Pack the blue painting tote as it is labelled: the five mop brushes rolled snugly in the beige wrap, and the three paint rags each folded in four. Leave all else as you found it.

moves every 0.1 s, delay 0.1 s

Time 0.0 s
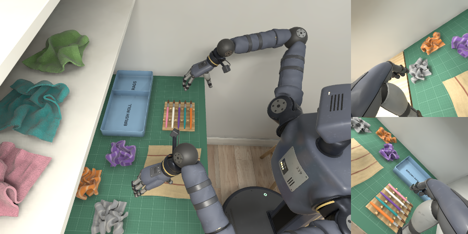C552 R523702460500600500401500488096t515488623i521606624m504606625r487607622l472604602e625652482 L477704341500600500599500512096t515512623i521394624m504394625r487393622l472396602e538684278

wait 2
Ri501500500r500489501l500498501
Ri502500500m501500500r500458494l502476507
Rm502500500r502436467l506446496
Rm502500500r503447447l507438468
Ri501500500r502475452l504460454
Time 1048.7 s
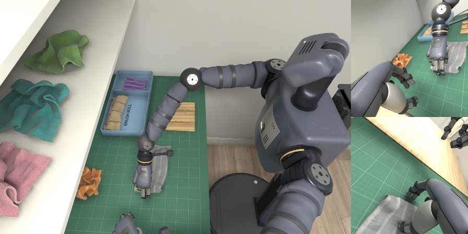C552 R467759362500600502486502401056t515512624i524583625m506582625r490540566l479539559e512666432 L461728313506595532566520428023t515473624i524434625m506434625r490460566l478461560e538650261

R500504500
R500504500
hold
Rm500501500
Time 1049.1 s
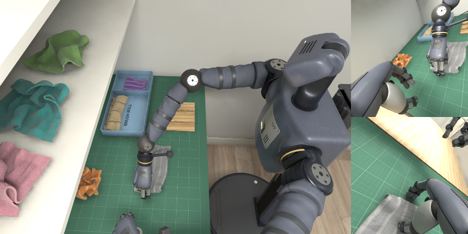C552 R467760361500600502487502401055t515511624i524582625m507582625r490540566l479539559e512668432 L461728313506595532566521428023t515473624i524434625m506434625r490460566l478461560e538650261

hold
hold
R500504502t500504500i500498500m500499500r500500499e500504502
R501504503t500508500i500496500m500497500r500500498l500501498e500505505
Rt501512499i499494500m500495500r500500497l500500497e500505504
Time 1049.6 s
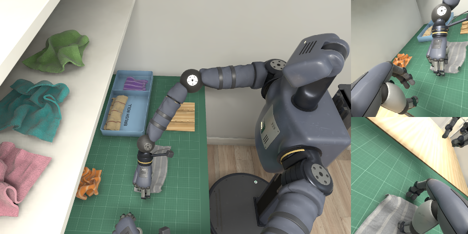C552 R467760362500600502486502401055t515512624i524582625m507582625r490540566l479539559e512668433 L461728313506595532566521428023t515473624i524434625m506434625r490460566l478461560e538650261

R501504503502499499500t500508499i500495500m500496500r500500497l501500497
R501504504t501510499i499492500m500495500r500500497l501500497
R501504505t500504500r500500497e500505505
R501504505t500506499i500490499m500496499r500500497l500500498e500506506
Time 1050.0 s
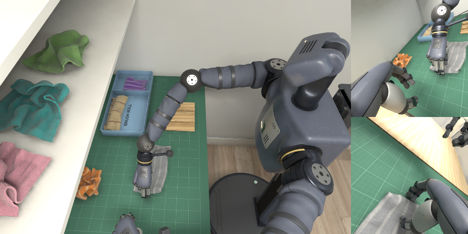C552 R467760362500600502487502401042t516522624i523583625m507576625r490540562l479539556e512669434 L461728313506595532566521428023t515473624i524434625m506434625r490460566l478461560e538650261

R501504506t500506499i500488499m500496499r500500497l500500498e500503504
Rm500496499l500500498e500504503
R501504505502499500500t500505500i499490500m500496500r500501497l500501498
R501504505t500504500i499491500m500497500
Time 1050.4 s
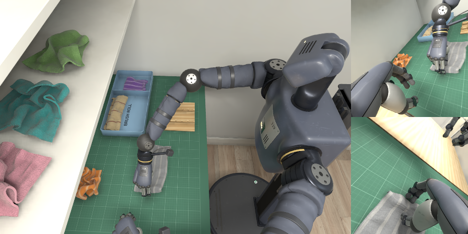C552 R467760363500600502487502401031t516528623i524577625m507571624r490540559l479539553e512671437 L461728313506595532566521428023t515473624i524434625m506434625r490460566l478461560e538650261

R502504506502499500500i499490499m500497500l500501499e500503504
R501504506t500503499i500488498m500497499r500501499l500501499e500505504
R501504506502499500500t500503499i500489498m500496499e500504503
Rt500503499r499501499l500501499
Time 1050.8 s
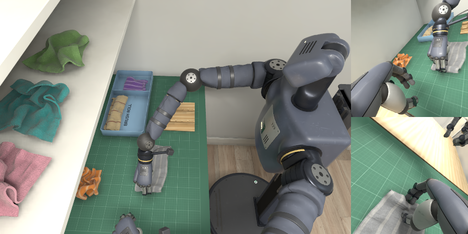C552 R467760364500600503488503401022t516532622i524571625m507568624r490541557l478541552e513672438 L461728313506595532566521428023t515473624i524434625m506434625r490460566l478461560e538650261

Rt500503500i499494500m500497500r499501499
hold
Rt500502500i499495500r500502499 L500500501
Ri500495499m500498500
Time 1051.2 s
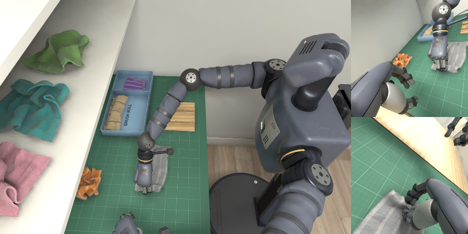C552 R467760364500600504488504401016t516535622i523568625m507565623r490542556l478542551e513672439 L461728313506595532566521428023t515473624i524434625m506434625r490460566l478461560e538650261

R500504503t500503499i500494499m500497500
R500504504t500504499i500493499m500497500
R501504504t500504499i499493499m499497500
R501504505m499497500
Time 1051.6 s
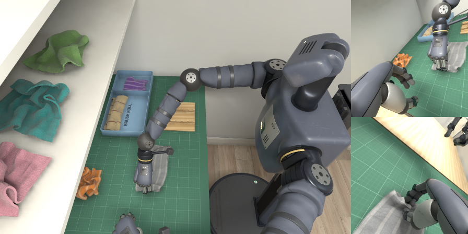C552 R467760365500600504488504401011t516538622i524566625m507562624r490543556l478542551e513672439 L461728313506595532566521428023t515473624i524434625m506434625r490460566l478461560e538650261

R501504505t500503500i499494499
R500504505500500500500i500494499m500497499
R500504505t500503500
R501504505t500503499i500494499m500496499
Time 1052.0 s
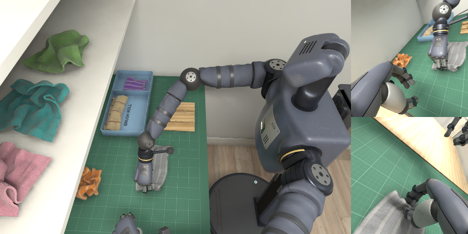C552 R467760366500600503488503401007t516540622i523562625m506561624r490543556l478542551e513672440 L461728313506595532566521428023t515473624i524434625m506434625r490460566l478461560e538650261

R501504505t500503499
R501505505
R501505505m500496499
Rt500502500i499495499
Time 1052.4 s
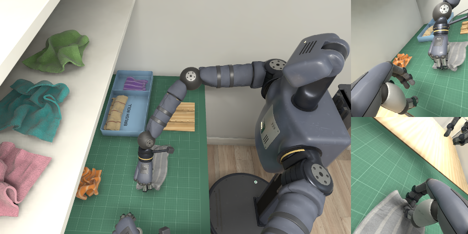C552 R467760366500600503488503401003t516542621i524561625m506559624r490543556l478542551e513672441 L461728313506595532566521428023t515473624i524434625m506434625r490460566l478461560e538650261

Rm500497499
Rt500503499m500496499
Ri499494498
hold
Rm500496499
hold
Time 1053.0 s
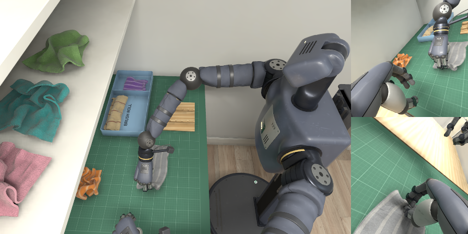C552 R467760366500600503488503401001t516542621i523559624m506559624r490543556l478542551e513672441 L461728313506595532566521428023t515473624i524434625m506434625r490460566l478461560e538650261

R501504503
hold
R501504503500500499500
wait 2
R501502503
